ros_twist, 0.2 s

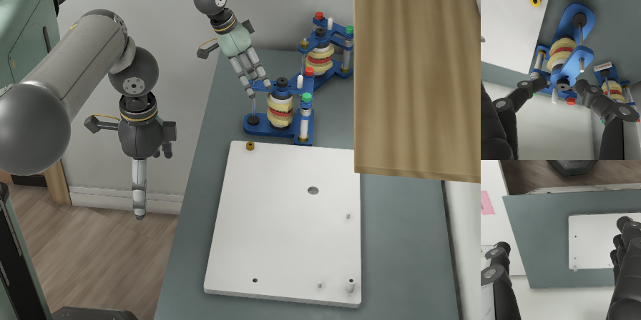R 349 -133 379, 0 0 -100, 0 100 0, 126, tips 0 -75 145, 23 74 147, 0 74 147, -23 74 147. L 493 422 216, 41 8 -91, -30 95 -5, 34, tips 0 27 145, 23 -100 131, 0 -25 147, -23 -103 129. Base. Camera 585 -939 1223, -6 72 -70, 100 9 0

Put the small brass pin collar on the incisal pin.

right_twist: {linear: {x: 0.003, y: -0.002, z: -0.001}, angular: {x: 0.00, y: 0.00, z: 0.00}}
right_gripper: {position: 0.126}
right_thumb: {thumb_x: 0.000, thumb_y: 0.000, thumb_z: 0.000}
right_index: {index_x: 0.000, index_y: 0.000, index_z: 0.000}
right_middle: {middle_x: 0.000, middle_y: 0.000, middle_z: 0.000}
right_ring: {ring_x: 0.000, ring_y: 0.000, ring_z: 0.000}
left_twist: {linear: {x: 0.000, y: -0.169, z: -0.081}, angular: {x: -0.11, y: 0.67, z: -0.31}}
left_gripper: {position: 0.034}
left_thumb: {thumb_x: 0.000, thumb_y: 0.000, thumb_z: 0.000}
left_index: {index_x: 0.000, index_y: 0.000, index_z: 0.000}
left_middle: {middle_x: 0.000, middle_y: 0.000, middle_z: 0.000}
left_ring: {ring_x: 0.000, ring_y: 0.000, ring_z: 0.000}
cmd_vel: {linear: {x: 0.000, y: 0.000}, angular: {z: 0.00}}
